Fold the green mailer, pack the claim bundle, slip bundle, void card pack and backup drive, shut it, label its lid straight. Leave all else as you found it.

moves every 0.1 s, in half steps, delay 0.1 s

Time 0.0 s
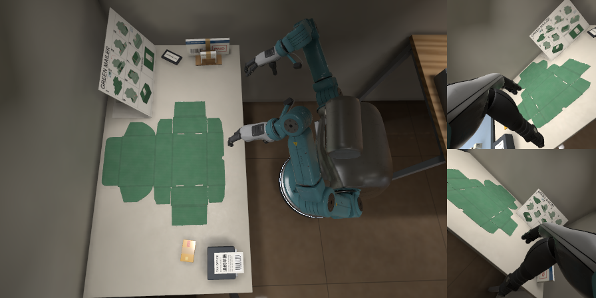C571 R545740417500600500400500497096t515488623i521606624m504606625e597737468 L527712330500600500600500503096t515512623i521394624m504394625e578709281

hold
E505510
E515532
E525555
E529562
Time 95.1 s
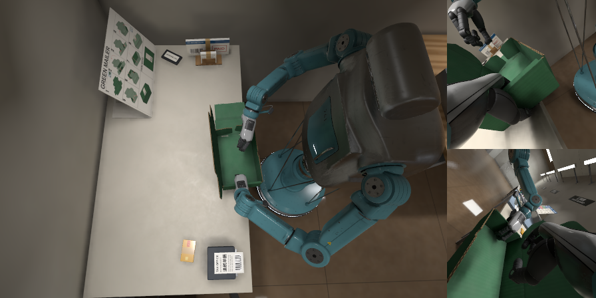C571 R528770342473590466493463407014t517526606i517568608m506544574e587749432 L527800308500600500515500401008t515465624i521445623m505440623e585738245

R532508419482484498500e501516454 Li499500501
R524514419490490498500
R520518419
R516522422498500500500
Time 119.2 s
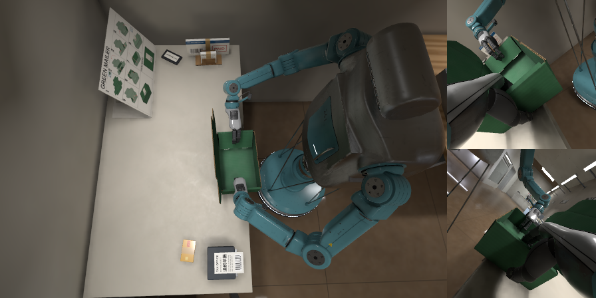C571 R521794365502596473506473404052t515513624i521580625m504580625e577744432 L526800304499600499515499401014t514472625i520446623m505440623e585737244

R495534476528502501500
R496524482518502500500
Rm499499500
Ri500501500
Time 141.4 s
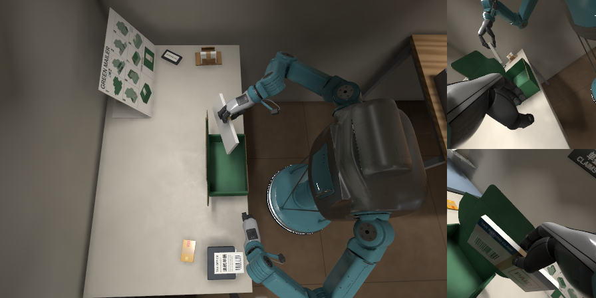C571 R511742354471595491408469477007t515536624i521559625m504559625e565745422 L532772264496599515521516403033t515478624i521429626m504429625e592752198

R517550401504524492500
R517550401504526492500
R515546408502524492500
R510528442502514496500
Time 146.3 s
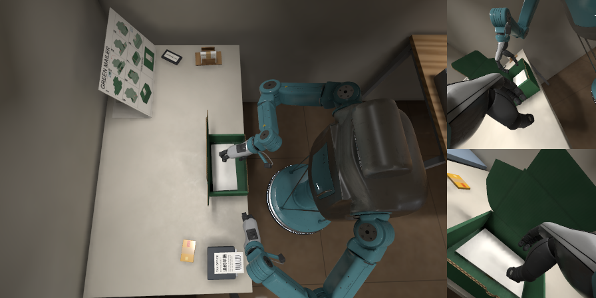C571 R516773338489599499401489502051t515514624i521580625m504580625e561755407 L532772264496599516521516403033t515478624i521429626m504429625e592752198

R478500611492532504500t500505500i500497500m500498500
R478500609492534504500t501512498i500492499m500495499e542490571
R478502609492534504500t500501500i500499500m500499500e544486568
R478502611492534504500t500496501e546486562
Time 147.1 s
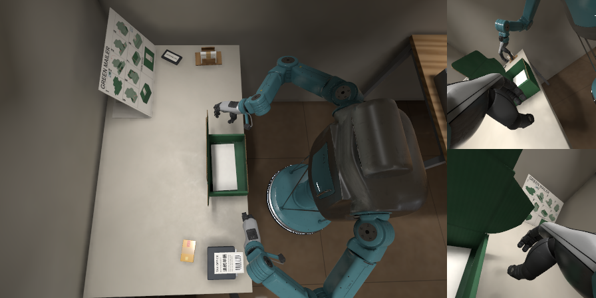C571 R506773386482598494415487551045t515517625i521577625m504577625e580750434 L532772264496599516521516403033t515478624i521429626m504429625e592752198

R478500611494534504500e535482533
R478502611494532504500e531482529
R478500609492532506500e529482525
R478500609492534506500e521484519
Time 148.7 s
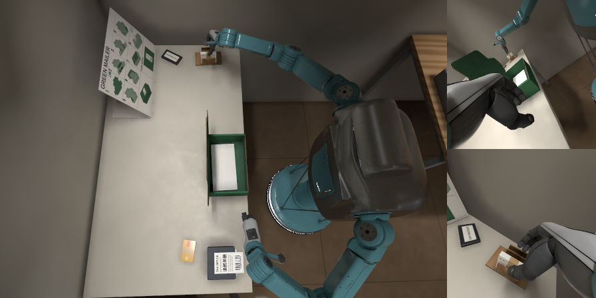C571 R488773475466594496491501600045t515517624i521577625m504577625e577740436 L532772264496599515521516403033t515478624i521429626m504429625e592752198

hold
hold
hold
hold
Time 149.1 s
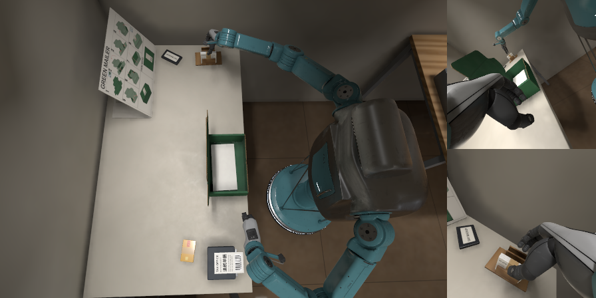C571 R487773475466594497491500600045t515517624i521577625m504577625e577740436 L532772264496599515521516403033t515478624i521429626m504429625e592752198

R498500500
hold
hold
hold
R500524500t500506500i500495500m500496500
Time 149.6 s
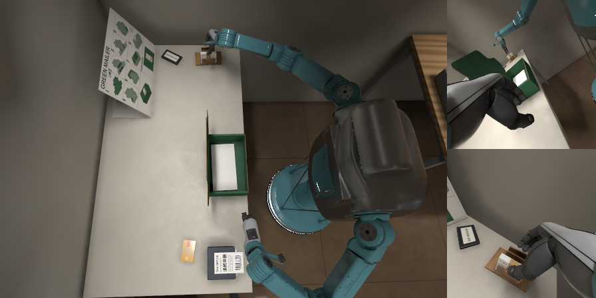C571 R487773475466594497491500600045t515517624i521577625m504577625e577740436 L532772264496599515521516403033t515478624i521429626m504429625e592752198

R498550502500498500500
R498560502t500506500i500495500m500495500
R500554500t500505500i500495500m500496500
R500532498t500504500i500495500m500496500
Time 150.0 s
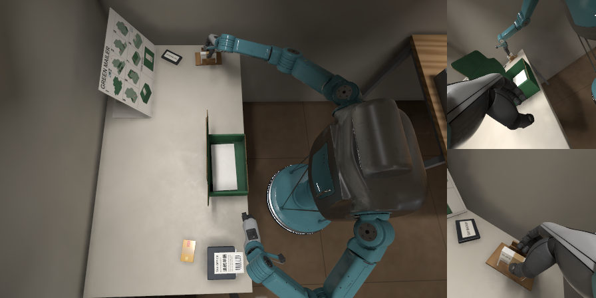C571 R487786475466594497490500600031t515524625i521570625m504571625e577744435 L532772264496599515521516403033t515478624i521429626m504429625e592752198

Rt500504500i500495500m500496500
R500500500t500504500i500495500m500496500
Rt500505500i500495500m500496500
Rt500505500i500495500m500496500
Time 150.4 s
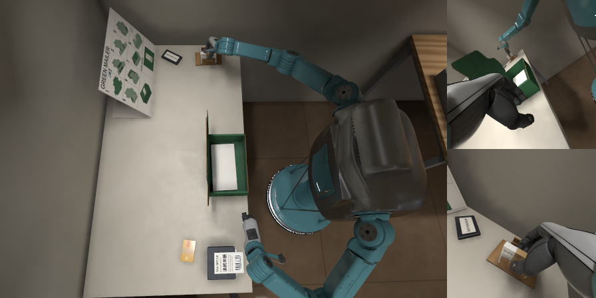C571 R487786475466594497490500600020t515529625i521564626m504566625e577745434 L532772264496599515521516403033t515478624i521429626m504429625e592752198

Rt500505500i500494500m500496500
Rt500505500i500494500m500496500
Rt500505500i500494500m500496500
Rt500501500i500498500m500496501
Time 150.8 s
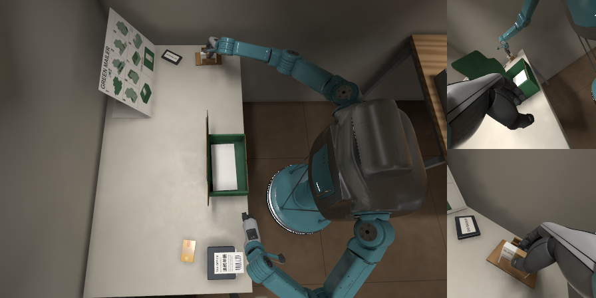C571 R487786475466594497490500600012t515533625i521559626m504562625e577745434 L532772264496599515521516403033t515478624i521429626m504429625e592752198

Rt500500499i500499499m500496500
R500500500m500495500
Rm500494499
R500496500t500505499i500497499m500499499
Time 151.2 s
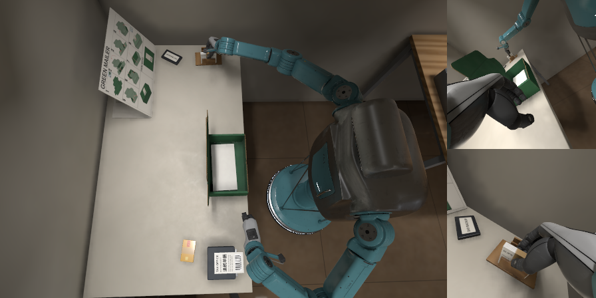C571 R487786475466594497490500600011t515532624i521558625m504557626e577745434 L532772264496599515521516403033t515478624i521429626m504429625e592752198

R500474500t501514496i500492497m500498498
R500446500t502522492i499487495m500495497
R500418500t503524491i499485494m500492496
R502404494500496500500
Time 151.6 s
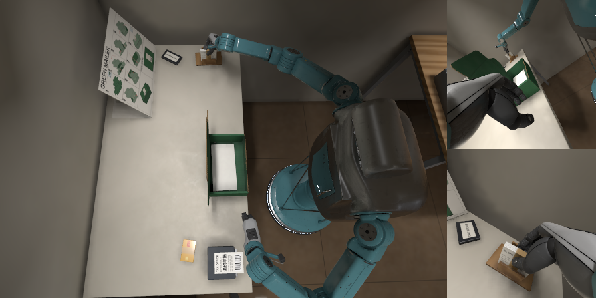C571 R487773475466594497490500599007t515535624i521557625m504558625e577741436 L532772264496599515521516403033t515478624i521429626m504429625e592752198

R511412468500484502500t503522492e523474527
R522434441502472504500e547486538
R529466417504460504500e563496540
R531488405504454504500e571494538
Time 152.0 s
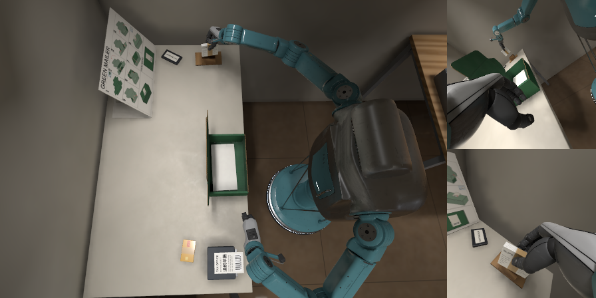C571 R492761461465593491468496595007t515535624i522557625m504558625e586738442 L532772264496599516521516403033t515478624i521429626m504429625e592752198

R534502399504450504500
R534502397502450504500
R534502397502450504500
R534502399502450504500
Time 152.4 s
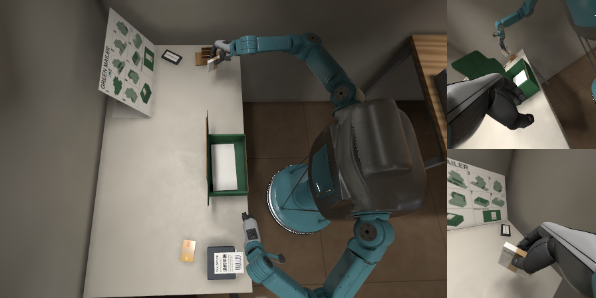C571 R498761442466592483440492580007t515535624i522557625m504558625e599734449 L532772264496599516521516403033t515478624i521429626m504429625e592752198

R534504399502450504500
R532502397502450504500
R532502397502450504500
R532502397502450504500
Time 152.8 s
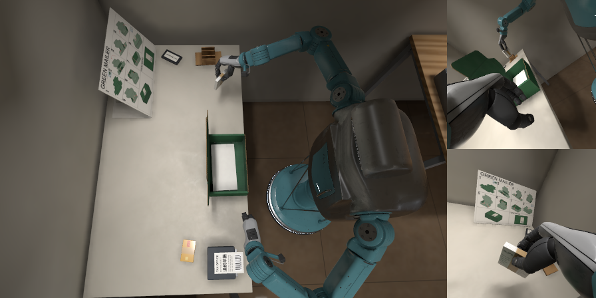C571 R506761417471592474414487549007t515535624i522557625m504558625e605729452 L532772264496599516521516403033t515478624i521429626m504429625e592752198

R532502397504452504500
R530502397504454504500
R526502395502458504500
R520500393500464502500
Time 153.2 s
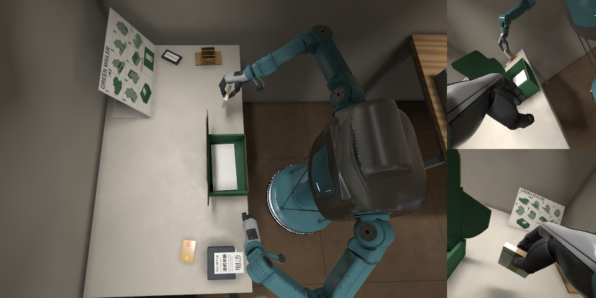C571 R512761397477592469404484522007t515535624i522557625m504558625e604731451 L532772264496599515521516403033t515478624i521429626m504429625e592752198

R514500390500474502500e449556474
R508500390500480502500e435560464
R504500390500486502500e426562451
R502500390500490500500e420560439
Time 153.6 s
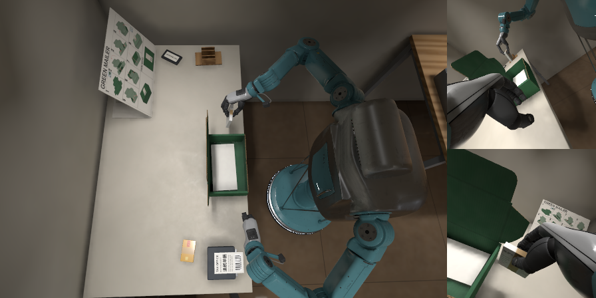C571 R514761371481592466402482506007t515535624i522557625m504558625e591744443 L532772264497599515521516403033t515478624i521429626m504429625e592752198

R500500392500494500500e418550429
R500500392500494502500
R500500390500494502500
R500500390502494500500
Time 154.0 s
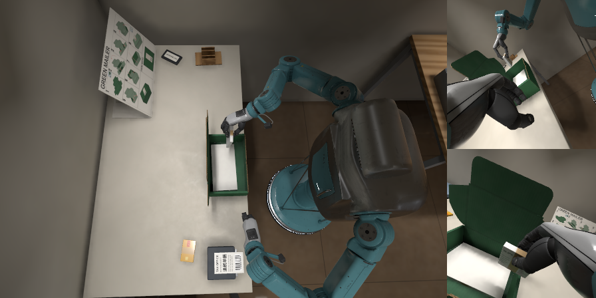C571 R514761350482592465402482502007t515535624i522557625m504558625e574754427 L532772264496599515521516403033t515478624i521429626m504429625e592752198

R500500390502492500500
R502500392500492502500
R502500392500494502500e451506410
R500498398500494500500e459498415
